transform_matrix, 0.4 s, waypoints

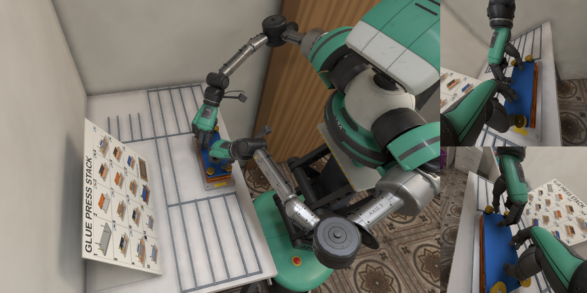R 467 -199 75, 5 9 -99, 57 81 10, 39, tips 16 20 124, 24 73 125, 6 73 125, -10 40 66, -21 39 60. L 436 -91 82, 1 -1 -100, -57 82 -1, 25, tips 1 -33 120, 24 -73 125, 6 -73 126, -10 -40 66, -21 -39 59. Base. Camera 653 490 948, -20 -59 -78, -97 25 6
right matrix: -0.819 0.572 0.050 0.467 0.574 0.814 0.088 -0.199 0.010 0.100 -0.995 0.075; gripper: 0.039; thumb: 0.016 0.020 0.124; index: 0.024 0.073 0.125; middle: 0.006 0.073 0.125; ring: -0.010 0.040 0.066; little: -0.021 0.039 0.060
left matrix: -0.822 -0.569 0.011 0.436 -0.569 0.822 -0.010 -0.091 -0.003 -0.014 -1.000 0.082; gripper: 0.025; thumb: 0.001 -0.033 0.120; index: 0.024 -0.073 0.125; middle: 0.006 -0.073 0.126; ring: -0.010 -0.040 0.066; little: -0.021 -0.039 0.059
base: 0.000 0.000 0.000

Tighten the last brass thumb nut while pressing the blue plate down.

right matrix: -0.820 0.569 0.058 0.465 0.572 0.814 0.100 -0.199 0.010 0.115 -0.993 0.067; gripper: 0.035; thumb: 0.014 0.023 0.124; middle: 0.006 0.074 0.125; little: -0.021 0.039 0.059
left matrix: -0.819 -0.573 -0.003 0.422 -0.573 0.819 -0.012 -0.072 0.010 -0.008 -1.000 0.081; gripper: 0.042; thumb: 0.029 -0.015 0.125; ring: -0.010 -0.041 0.066
base: 0.000 0.000 -0.001
